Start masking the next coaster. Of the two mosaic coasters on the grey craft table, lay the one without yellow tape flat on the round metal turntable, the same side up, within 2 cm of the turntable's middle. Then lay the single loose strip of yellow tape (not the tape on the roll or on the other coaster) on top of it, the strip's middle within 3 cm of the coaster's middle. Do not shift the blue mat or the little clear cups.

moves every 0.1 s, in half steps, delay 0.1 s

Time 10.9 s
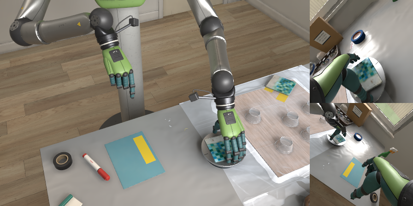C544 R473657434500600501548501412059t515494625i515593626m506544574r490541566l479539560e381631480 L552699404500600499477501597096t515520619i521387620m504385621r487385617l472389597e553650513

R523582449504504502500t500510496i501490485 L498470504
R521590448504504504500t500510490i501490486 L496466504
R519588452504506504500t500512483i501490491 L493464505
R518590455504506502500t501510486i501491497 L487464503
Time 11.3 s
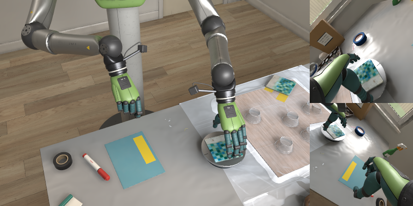C544 R478675423497600506545506411036t516509618i516577609m506544574r490541566l479539559e390636481 L551692405500600499477501597096t515520618i521387620m504385621r487385617l472389597e555650514

R516592463504504502500t501511492i501497500e545512504 L479468501500506500500
R511584474504504502500t500505499i500499500 L470476498497518501500
R506572483t500506498i501492497m500500499r500500498l500500499 L466484497496530500500
R504560493499502502500t500500499i500497500m500499500r500499500l500500501 L463490493495536502500
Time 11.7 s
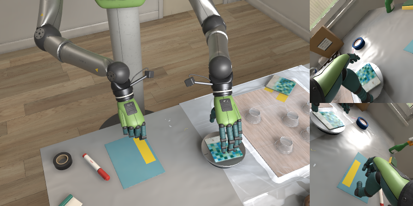C544 R481694416496599510542511410022t516521607i517572608m506544574r490541566l479539559e400638481 L546685405500600497486503599096t515520618i521387620m504385621r487385617l472389597e555649514

R501542498t501502499m500500501l500500501 L463496493495536502500
R500520500m500500501r500500501 L463500493495536502500
R500506500t500506499i501494498m500500499r500501498l500500498 L462500492495536502500
Rt500501500i500501500m500499500r500501500l500500499 L462498492495536502500
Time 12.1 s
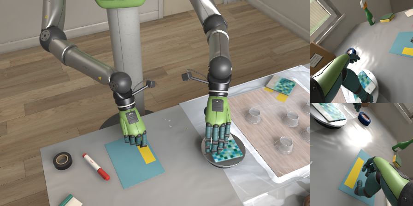C544 R481701415495599509542510410018t517523606i517569608m506544574r490540566l479539560e403641483 L538685403498600494514507599096t515520618i521387620m504385621r487385617l472389597e556648513

Rm500500501 L463498493495536502500
Rm500500501r500500501l500500501 L462500492494536504500
L462502492496536504500
L463498493495536502500
